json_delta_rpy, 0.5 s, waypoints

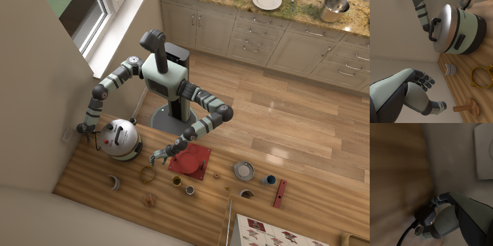R 548 -351 25, -45 15 -88, 37 -87 -33, 53, tips 12 6 105, 19 72 105, 5 73 105, -8 34 55. L 547 249 284, 53 6 -85, -36 92 -16, 44, tips 13 -10 104, 18 -67 105, 3 -67 105, -10 -68 102. Base. Camera 709 510 1527, -33 -18 -93, -47 88 0

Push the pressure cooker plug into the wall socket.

{"right": {"position": {"x": 0.0, "y": 0.3, "z": -0.5}, "rotation": {"roll": 0.1, "pitch": 0.1, "yaw": 0.0}, "grip": 0.53, "thumb": {"thumb_x": 0.0, "thumb_y": 5.0, "thumb_z": 0.0}, "index": {"index_x": 0.4, "index_y": -6.0, "index_z": 0.0}, "middle": {"middle_x": 0.0, "middle_y": -6.7, "middle_z": 0.0}, "ring": {"ring_x": 0.0, "ring_y": 0.0, "ring_z": 0.1}}, "left": {"position": {"x": 0.1, "y": -0.1, "z": 0.0}, "thumb": {"thumb_x": 0.2, "thumb_y": -0.3, "thumb_z": 0.0}, "index": {"index_x": 0.0, "index_y": -0.1, "index_z": 0.0}, "middle": {"middle_x": 0.0, "middle_y": -0.1, "middle_z": 0.0}, "ring": {"ring_x": 0.0, "ring_y": -0.2, "ring_z": 0.0}}, "base": {"forward": -0.1, "left": 0.1, "turn_left": 0.0}}
